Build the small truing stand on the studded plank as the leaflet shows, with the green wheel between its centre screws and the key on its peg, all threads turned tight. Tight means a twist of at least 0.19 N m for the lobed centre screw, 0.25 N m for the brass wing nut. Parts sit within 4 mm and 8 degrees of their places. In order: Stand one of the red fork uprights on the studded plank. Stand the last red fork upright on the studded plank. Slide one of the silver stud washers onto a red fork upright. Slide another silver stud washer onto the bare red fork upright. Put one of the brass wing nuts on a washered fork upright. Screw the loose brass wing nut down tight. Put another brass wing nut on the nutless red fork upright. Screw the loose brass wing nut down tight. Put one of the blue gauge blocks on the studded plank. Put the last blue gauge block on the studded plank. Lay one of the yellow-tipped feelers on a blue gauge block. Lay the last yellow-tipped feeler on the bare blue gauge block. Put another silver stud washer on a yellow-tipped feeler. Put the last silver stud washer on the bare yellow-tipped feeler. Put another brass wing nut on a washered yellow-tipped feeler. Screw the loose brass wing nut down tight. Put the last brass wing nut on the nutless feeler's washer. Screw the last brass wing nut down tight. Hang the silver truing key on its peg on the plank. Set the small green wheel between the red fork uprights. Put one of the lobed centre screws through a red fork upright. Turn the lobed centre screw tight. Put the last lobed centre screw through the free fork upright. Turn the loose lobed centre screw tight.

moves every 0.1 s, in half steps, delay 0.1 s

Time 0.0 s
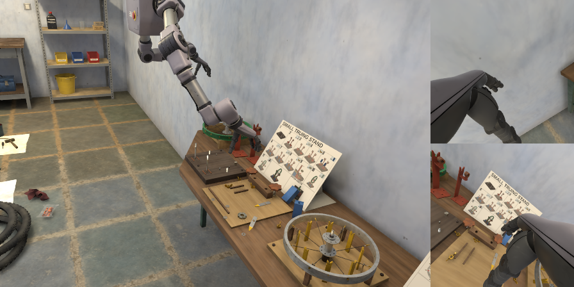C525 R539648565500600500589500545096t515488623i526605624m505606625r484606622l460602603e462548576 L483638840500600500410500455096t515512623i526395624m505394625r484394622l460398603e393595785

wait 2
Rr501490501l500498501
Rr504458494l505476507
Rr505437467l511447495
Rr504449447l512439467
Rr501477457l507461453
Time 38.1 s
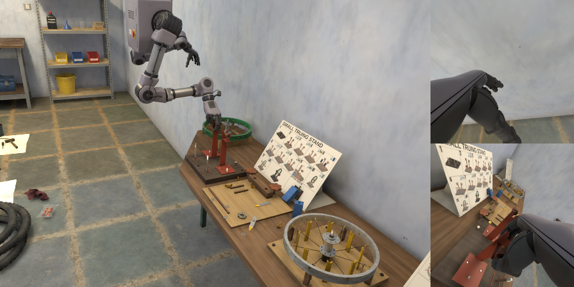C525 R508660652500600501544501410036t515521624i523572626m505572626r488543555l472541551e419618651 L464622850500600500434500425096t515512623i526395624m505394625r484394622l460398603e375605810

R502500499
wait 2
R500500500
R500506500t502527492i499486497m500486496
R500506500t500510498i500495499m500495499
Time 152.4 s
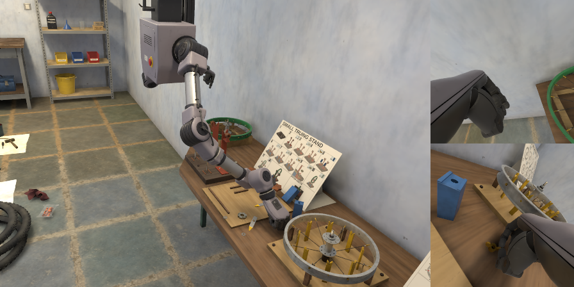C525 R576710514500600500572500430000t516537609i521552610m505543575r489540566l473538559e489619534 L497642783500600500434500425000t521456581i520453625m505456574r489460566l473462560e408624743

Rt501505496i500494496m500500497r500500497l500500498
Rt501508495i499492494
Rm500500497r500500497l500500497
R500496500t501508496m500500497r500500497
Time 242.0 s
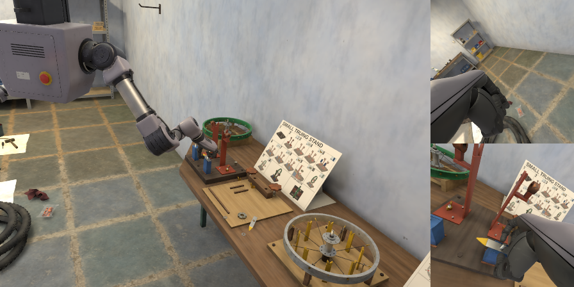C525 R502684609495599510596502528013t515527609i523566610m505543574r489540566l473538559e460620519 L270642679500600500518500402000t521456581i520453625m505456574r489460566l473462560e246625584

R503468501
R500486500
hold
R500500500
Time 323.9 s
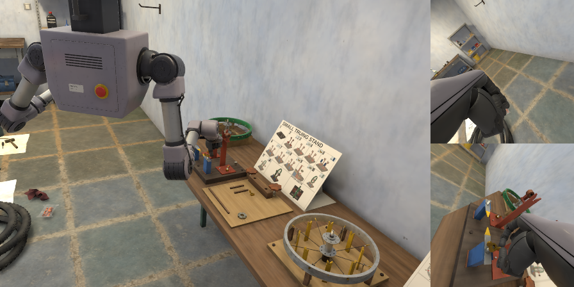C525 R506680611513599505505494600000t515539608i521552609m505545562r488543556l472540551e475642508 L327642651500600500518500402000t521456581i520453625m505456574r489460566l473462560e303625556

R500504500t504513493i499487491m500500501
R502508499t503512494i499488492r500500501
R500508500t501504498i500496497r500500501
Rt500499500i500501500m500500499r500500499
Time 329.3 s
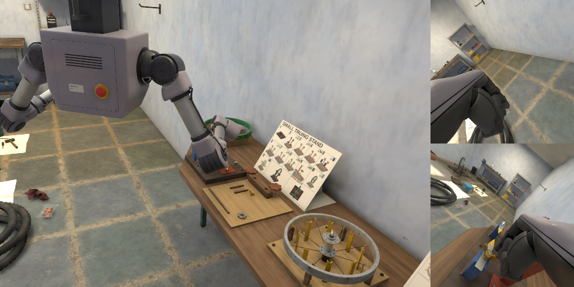C525 R504679614489598517448479583000t522543581i520548625m505544575r489540567l473538560e506632508 L327642651500600500518500402000t521456581i520453625m505456574r489460566l473462560e303625556

R523502478
R518502468
R501502464
R490502463
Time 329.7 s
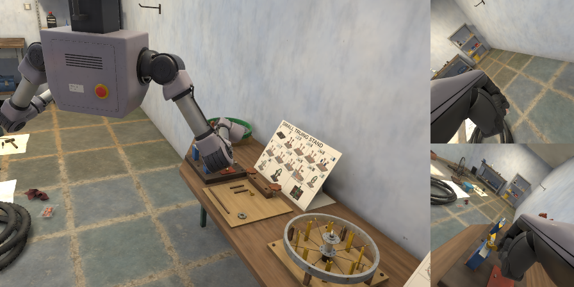C525 R508679609489598518448479583000t521544581i521549625m505544575r489540567l473538560e511627503 L327642652500600500518500402000t521456581i520453625m505456574r489460566l473462560e302625556

R475502470i500498499
R463502482i500498499
R459500501
R461500516i500501500
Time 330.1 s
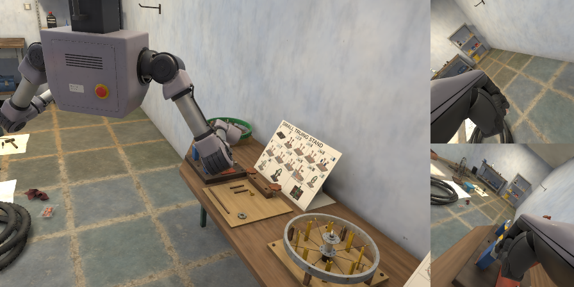C525 R502680605489598518448479583000t521543581i520543623m505544575r489540567l473538560e508629499 L327642651500600500518500402000t521456581i520453625m505456574r489460566l473462560e303625556

R475500531
R487500539
R505498540
R520498535i500505502
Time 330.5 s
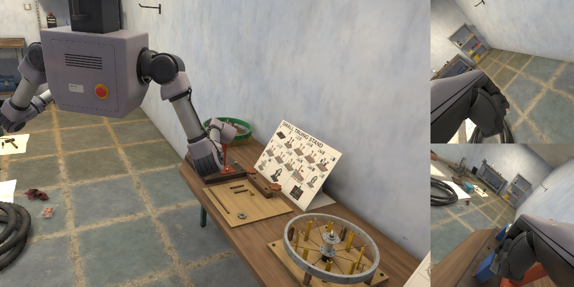C525 R499680610489598517448479583000t521543581i520542623m505544575r489540567l473538560e502633504 L327642651500600500518500402000t521456581i520453625m505456574r489460566l473462560e303625556

R534498522
R541498508i500505502
R539500489i500505502
R532500474
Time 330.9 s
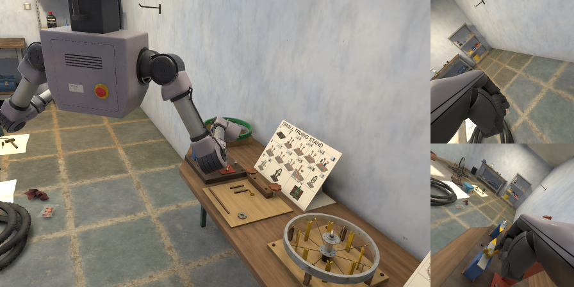C525 R505680614488598517448479583000t521544581i521549625m505544575r489540567l473538560e505632508 L327642652500600500518500402000t521456581i520453625m505456574r489460566l473462560e302625556

R515500465
R500500461
R482502466
R470502472i500497499
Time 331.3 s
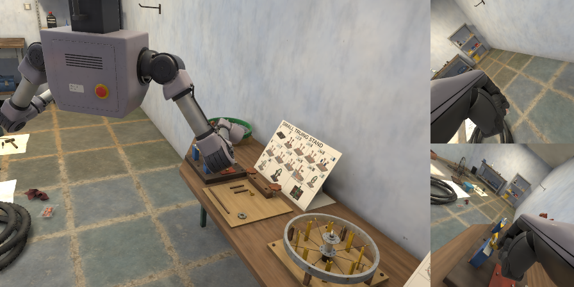C525 R507679607489598518448479583000t521544581i521552626m505544575r489540567l473538560e511627501 L328642652500600500518500402000t521456581i520453625m505456574r489460566l473462560e302624556

R457502487i500495498
R458502504i500497499
R468500526
R479500536i500501500
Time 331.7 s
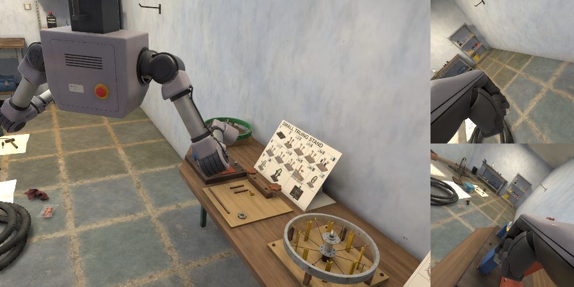C525 R500680606489598517448479583000t521543581i520544623m505544575r489540567l473538560e507629499 L327642651500600500518500402000t521456581i520453625m505456574r489460566l473462560e303625556

R496500539i500502501
R511500539
R529498529
R539498517i500504501
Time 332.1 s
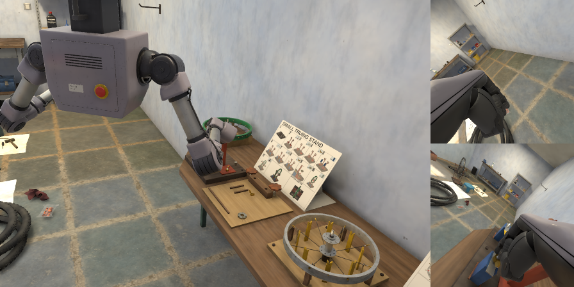C525 R500680613488598517448479583000t521543581i520544623m505544575r489540567l473538560e502634506 L327642651500600500518500402000t521456581i520453625m505456574r489460566l473462560e303625556

R541498499i500505501
R536498483
R524500467i500503501
R511500462
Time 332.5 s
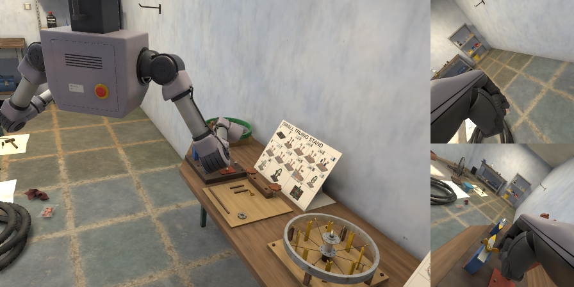C525 R507680611489598518448479583000t521544581i521549625m505544575r489540567l473538560e510629505 L327642652500600500518500402000t521456581i520453625m505456574r489460566l473462560e302625556

R491502462
R477502469
R465502481
R460502494i500499499
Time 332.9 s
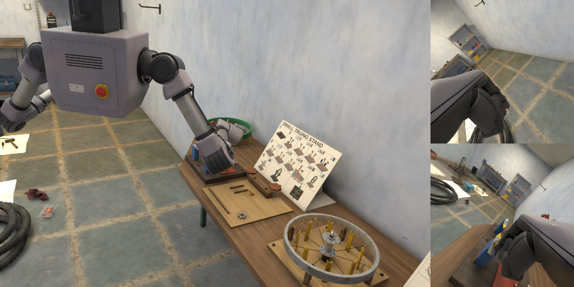C525 R504680605489598518448479583000t521544581i520547624m505544575r489540567l473538560e510628499 L328642652500600500518500402000t521456581i520453625m505456574r489460566l473462560e303625556

R460502514
R471500529
R487498539i500503501
R503498540
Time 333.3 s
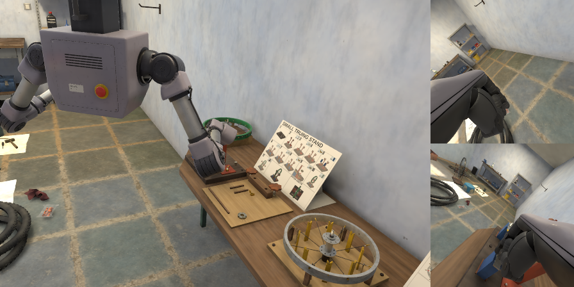C525 R499680609489598517448479583000t521543581i520543623m505544575r489540567l473538560e502633503 L327642651500600500518500402000t521456581i520453625m505456574r489460566l473462560e303625556

R520498535
R533498524i500505501
R539498508i500505501
R541500494i501506501
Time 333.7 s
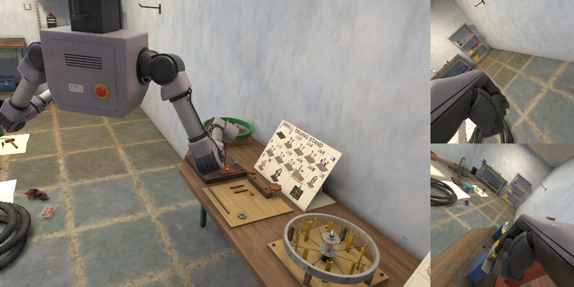C525 R503680614488598517448479583000t521543581i520546624m505544575r489540567l473538560e505632508 L327642652500600500518500402000t521456581i520453625m505456574r489460566l473462560e303625556

R533500476i501506502
R519502465i501506502
R500500462
R485502463i500501500
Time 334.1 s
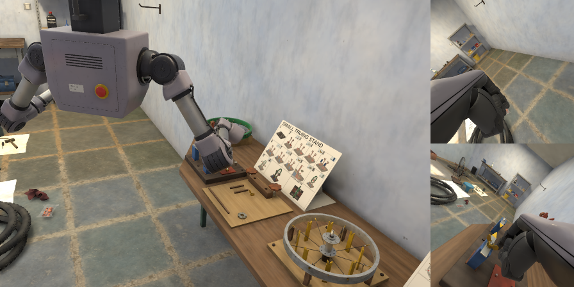C525 R508680609489598518448479583000t521544581i521554627m505544575r489540567l473538560e510629505 L327642652500600500518500402000t521456581i520453625m505456574r489460566l473462560e302625556

R470502472i500500499
R454502481i500499499
R455502503i500498499
R465502520
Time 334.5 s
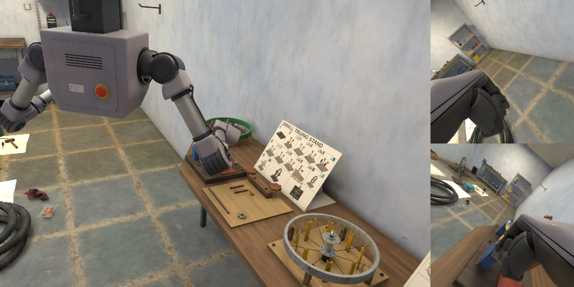C525 R502680605489598517448479583000t521544581i520547625m505544575r489540567l473538560e509628499 L327642651500600500518500402000t521456581i520453625m505456574r489460566l473462560e303625556

R481500535
R494500540i500504501
R511498539i501507502
R526498532
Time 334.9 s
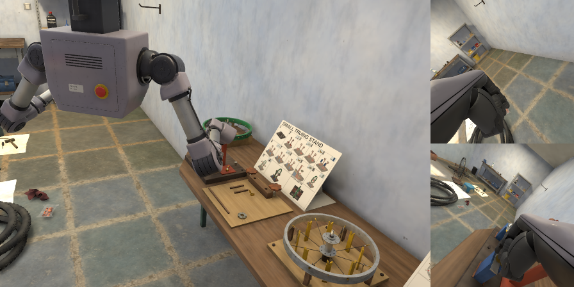C525 R499681612488598517448479583000t521543581i520544623m505544575r489540567l473538560e502634506 L327642651500600500518500402000t521456581i520453625m505456574r489460566l473462560e303625556

R537498518i501508502
R541498503
R538498487i500506501
R530500480499502498500
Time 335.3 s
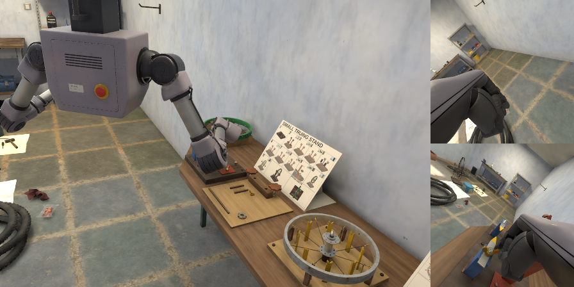C525 R505680614488598518448479583000t521544581i521549625m505544575r489540567l473538560e506632508 L327642652500600500518500402000t521456581i520453625m505456574r489460566l473462560e302625556

R521500473500514500500
R512500468500530500500
R502502466500538500500
R490502469499540498500
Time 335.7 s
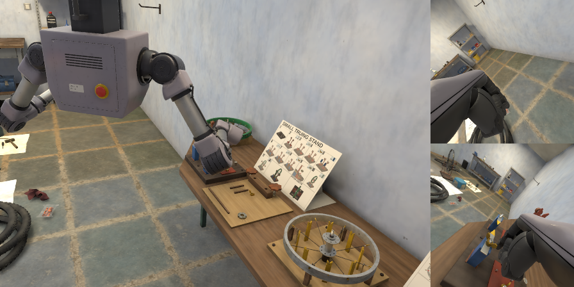C525 R509680609491598519460479589000t521544581i521554627m505544575r489540567l473538560e509628501 L327642652500600500518500402000t521456581i520453625m505456574r489460566l473462560e302624556

R484502474499540498500
R477502478500538500500
R474502481500536500500i500498499
R471502485500530500500i500497499
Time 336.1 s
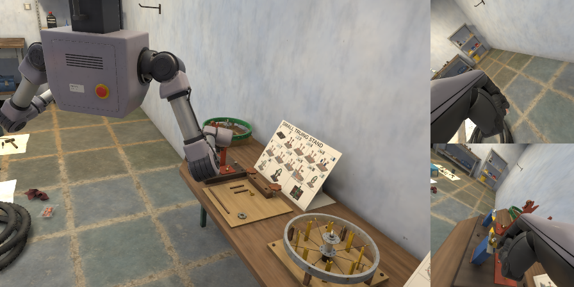C525 R507680605498598521487479597000t521544581i521555627m505544575r489540567l473538560e495633492 L328642652500600500518500402000t521456581i520453625m505456574r489460566l473462560e303625556

R470504487499518503500
R470504492499508503500i500496499
R472504491i500495498
R470504492
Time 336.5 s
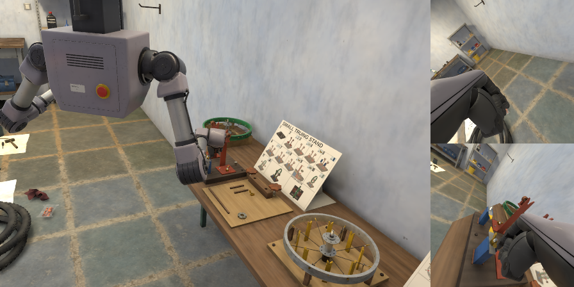C525 R506680604501598521496479598000t521544581i521554627m505544575r489540567l473538560e487635492 L329642652501600500518500402000t521456581i520453625m505456574r489460566l473462560e303625556

Ri500494498
hold
Ri499493497
hold
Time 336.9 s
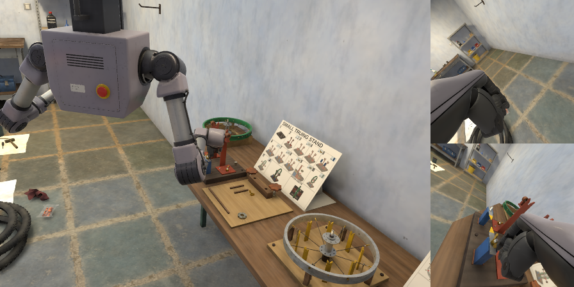C525 R505680604501598521496479598000t521544581i521552626m505544575r489540567l473538560e486635492 L328642652501600500518500402000t521456581i520453625m505456574r489460566l473462560e303625556

R475504494i499493497
R491502504i499493497
R506498513
R509478509
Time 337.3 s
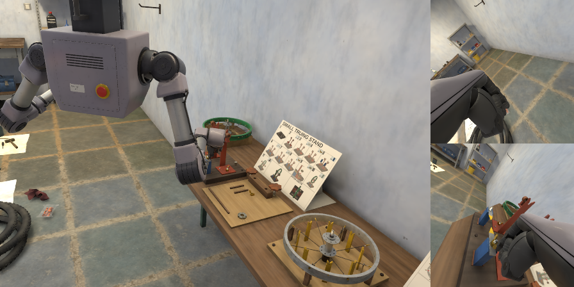C525 R506680606500598521496479598000t521544581i520546624m505544575r489540567l473538560e489635494 L327642651500600500518500402000t521456581i520453625m505456574r489460566l473462560e302625556

R509458500i500498499
R505464498i500498499
Ri500501500
R498500501
